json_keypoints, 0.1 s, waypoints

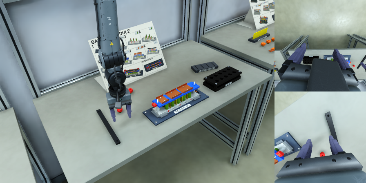R 65 -604 81, 0 0 -100, -7 -100 0, 58. L 319 -39 328, 0 0 -100, 0 -100 0, 94. Base. Camera 794 -750 747, -77 24 -59, 35 93 -8
{"right": {"points": [65.6, -604.4, 201.2, 67.9, -565.4, 81.3, 62.3, -643.0, 81.2]}, "left": {"points": [318.5, -39.2, 448.3, 318.6, -96.2, 328.3, 318.5, 17.8, 328.3]}, "base": [0.0, 0.0, 0.000]}

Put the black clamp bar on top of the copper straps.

{"right": {"points": [70.6, -640.6, 190.2, 67.9, -601.6, 70.3, 72.5, -679.3, 70.2]}, "left": {"points": [318.5, -39.2, 448.3, 318.5, -96.2, 328.2, 318.4, 17.8, 328.3]}, "base": [0.1, -0.4, 0.001]}
